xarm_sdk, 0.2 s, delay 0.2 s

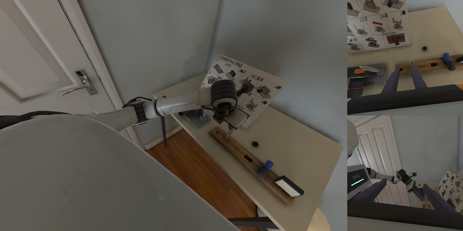R 434 -165 1195, 2 100 -7, 94 -5 -34, 128. L 536 60 948, 49 -15 -86, -29 -96 0, 38. Base. Head 38 48. Camera 132 48 1361, 53 41 -74, 62 -79 0
right.set_servo_cartesian([434.4, -165.5, 1195.3, -101.5, -69.6, 9.4])
right.set_gripper_position(850)
left.set_servo_cartesian([536.2, 60.4, 947.7, -179.9, -30.9, -16.9])
left.set_gripper_position(252)
base.move(0.0, 0.0, 0.0)
head.move(38.1, 47.9)

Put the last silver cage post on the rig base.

left.set_servo_cartesian([530.6, 34.2, 947.5, -180.0, -30.9, -16.7])
base.move(0.1, 0.0, 0.0)
